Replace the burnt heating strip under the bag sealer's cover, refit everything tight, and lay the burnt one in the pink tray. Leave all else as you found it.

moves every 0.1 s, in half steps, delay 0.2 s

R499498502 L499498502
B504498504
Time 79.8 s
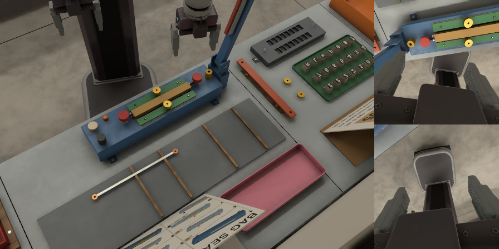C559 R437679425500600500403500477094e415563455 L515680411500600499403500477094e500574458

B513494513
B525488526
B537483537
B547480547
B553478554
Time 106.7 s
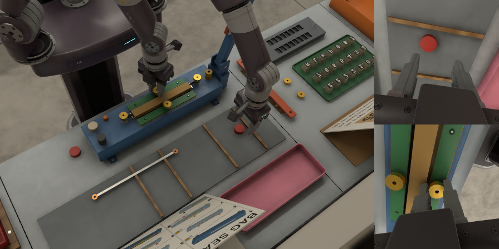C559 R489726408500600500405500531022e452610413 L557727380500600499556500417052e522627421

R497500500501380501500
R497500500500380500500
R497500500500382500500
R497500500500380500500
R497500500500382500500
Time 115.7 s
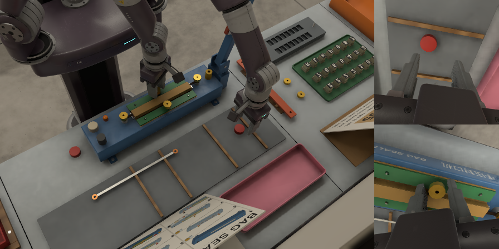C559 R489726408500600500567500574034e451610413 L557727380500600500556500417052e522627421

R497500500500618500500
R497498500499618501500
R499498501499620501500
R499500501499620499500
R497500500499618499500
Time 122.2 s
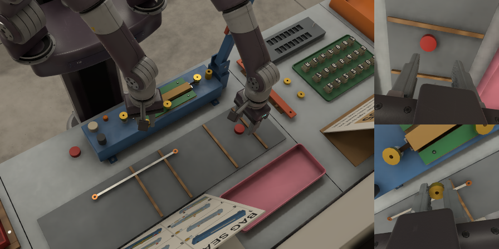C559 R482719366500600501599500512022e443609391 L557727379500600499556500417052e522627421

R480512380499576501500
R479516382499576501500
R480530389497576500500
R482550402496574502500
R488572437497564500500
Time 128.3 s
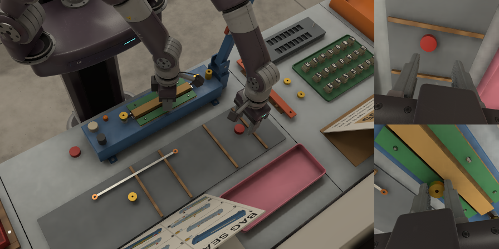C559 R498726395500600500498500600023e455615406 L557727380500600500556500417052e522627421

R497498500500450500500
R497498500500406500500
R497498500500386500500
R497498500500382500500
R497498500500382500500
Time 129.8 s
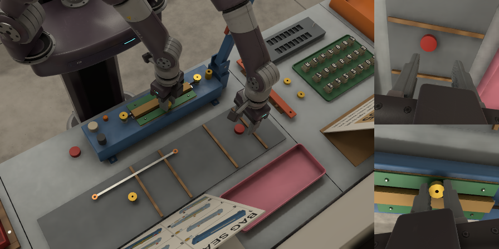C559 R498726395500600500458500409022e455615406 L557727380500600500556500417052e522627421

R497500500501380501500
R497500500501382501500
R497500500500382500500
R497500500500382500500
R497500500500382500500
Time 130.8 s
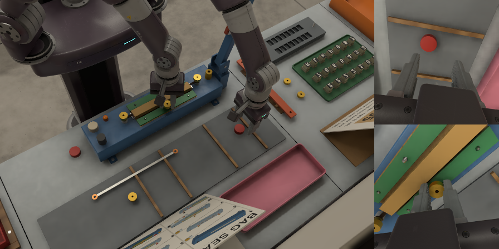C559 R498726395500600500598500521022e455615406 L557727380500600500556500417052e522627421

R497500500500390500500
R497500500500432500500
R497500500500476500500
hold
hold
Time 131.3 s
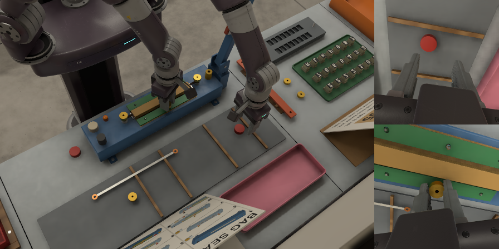C559 R498726395500600500548500588022e455615406 L557727380500600499556500417052e522627421

R497500500500550500511
R497500500500600500500
R497500500500618500500
R497500500500620500500
R497500500500620500500
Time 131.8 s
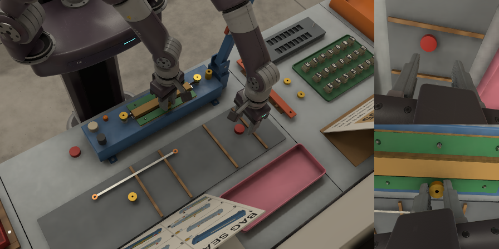C559 R498726395500600500582500557022e455615406 L557727380500600500556500417052e522627421

R497500500500620500500
R499498501500620500500
R499498501500618500500
R497498500500618500500
R497498500500620500500
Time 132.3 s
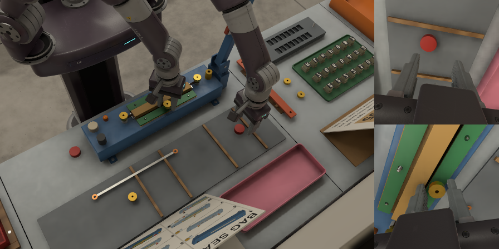C559 R498726395500600500588500452033e455615406 L557727379500600500556500417052e522627421

R497498500500620500500
R499498501499618501500
R499498501499618501500
R497498500499618499500
R497500500499618499500
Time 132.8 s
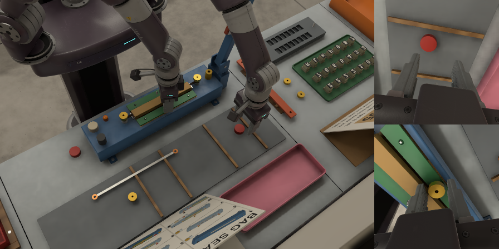C559 R498726395499600500495500400033e455615406 L557727379500600500556500417052e522627421

R497498500500618500500
R499498501500618500500
R499498501499620499500
R497498500499618499500
R497498500500618500500
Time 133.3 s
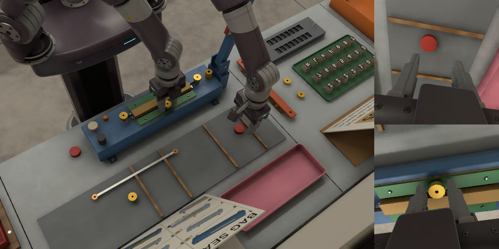C559 R498726395499600500408500460033e455615406 L557727379500600500556500417052e522627421

R497498500500618500500
R497498500499618499500
R497500500499620499500
R499500501500610500466
R499498501500568500500
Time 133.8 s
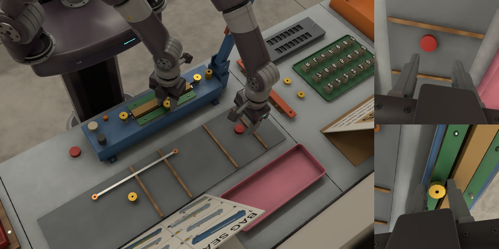C559 R498726395500600500424500565033e455615406 L557727379500600500556500417052e522627421

R499498501499526499500
hold
R499498501500492500500
R499498501500450500500
R499498501501406499500
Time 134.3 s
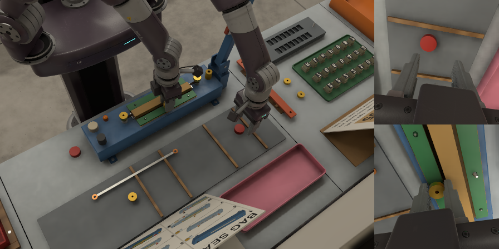C559 R498726395500600500457500590024e455615406 L557727379500600500556500417052e522627421

R499498501501384499500
R499498501500380500500
R499498501500382500500
R497498500500382500500
R497498500501382501500
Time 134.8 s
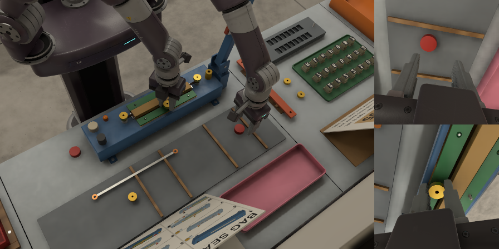C559 R498726395500600500402500521024e455615406 L557727379500600500556500417052e522627421

R497498500501382501500
R496498502501380501500
R496498502500380500500
R496498502501382501500
R497498500501382501500
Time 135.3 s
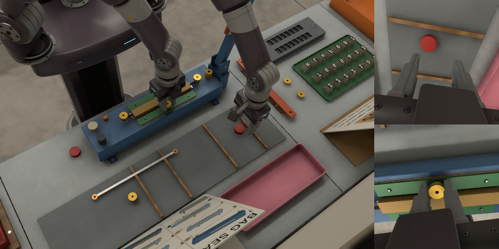C559 R498726395500600500438500421024e455615406 L557727380500600500556500417052e522627421

R497498500500382500500
R497498500500382500500
R497498500500382500500
R497498500501380501500
R497498500501380501500
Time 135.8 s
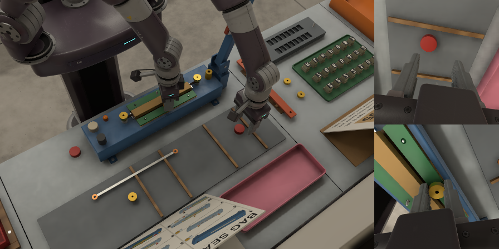C559 R498726395500600499542500409024e455615406 L557727380500600499556500417052e522627421

R497498500501382501500
R497498500501382501500
R497498500501380501500
R497498500501380501500
R497498500500382500500
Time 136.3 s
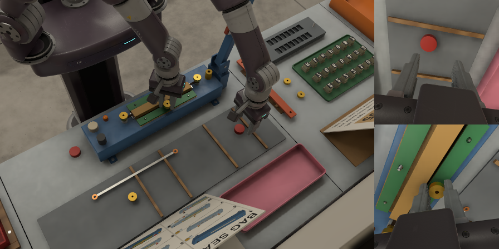C559 R498726396500600500600500499024e455615406 L557727380500600500556500417052e522627421

R497498500500382500500
R497498500500390500500
R497498500500430500500
hold
hold
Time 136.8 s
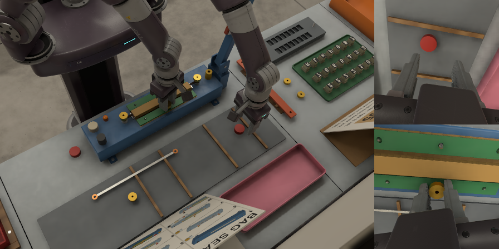C559 R498726395500600500551500586024e455615406 L557727380500600500556500417052e522627421

hold
R497498500500550500510
R497498500500598500500
R497498500500616500500
R499498501500618500500
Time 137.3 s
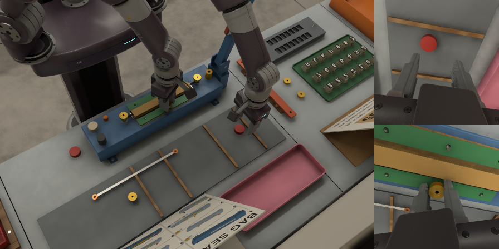C559 R498726395500600500568500573034e455615406 L557727380500600500556500417052e522627421

R499498501500620500500
R497500500500620500500
R497500500499618501500
R497498500499618501500
R497498500500618500500
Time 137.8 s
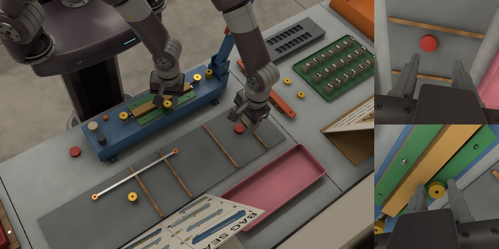C559 R498726395500600500596500472034e455615406 L557727380500600500556500417052e522627421

R497498500499618499500
R497498500499620499500
R499498501500618500500
R499498501500620500500
R497498500500618500500
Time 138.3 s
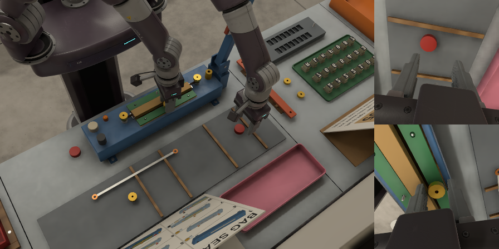C559 R498726395500600500517500402034e455615406 L557727380500600500556500417052e522627421

R497498500500618500500
R497498500500620500500
R499498501499620499500
R499498501499618499500
R497500500500618500500
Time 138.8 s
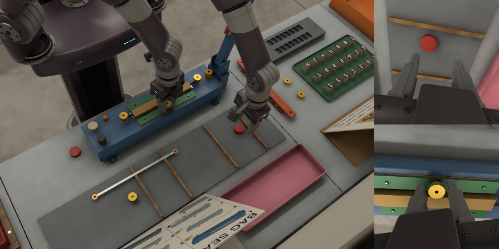C559 R498726395499600500419500441034e455615406 L557727380500600500556500417052e522627421

R497500500500618500500
R497498500499618499500
R499498501499618499500
R499498501500618500500
R497498500500612500466
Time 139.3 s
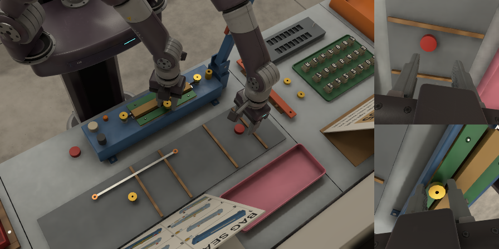C559 R498726395500600500411500546034e455615406 L557727379500600500556500417052e522627421

R497498500499570499500
R497498500499524499500
hold
R497498500500492500500
R497498500500450500500
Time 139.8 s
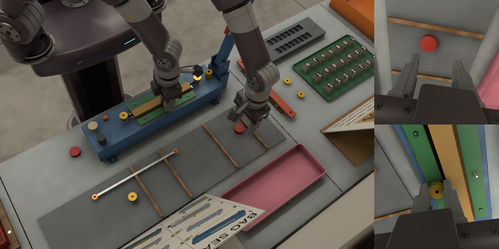C559 R498726395500600500457500590022e455615406 L557727379500600500556500417052e522627421

R497498500500406500500
R497498500500386500500
R497498500501382499500
R497498500501382499500
R497498500500382500500
